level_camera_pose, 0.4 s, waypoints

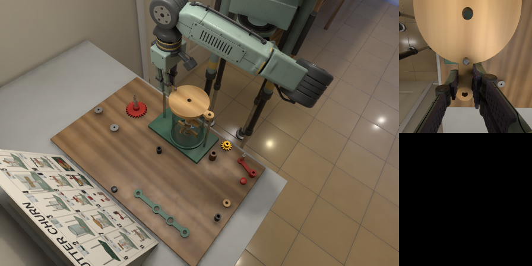R -29 586 544, 0 100 0, -60 0 -80, 20. Base. Camera 807, 9 84 54, 99 -11 0
R493646386500600500440500420020 B500500500

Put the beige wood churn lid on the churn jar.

R494648387500600499439499421011
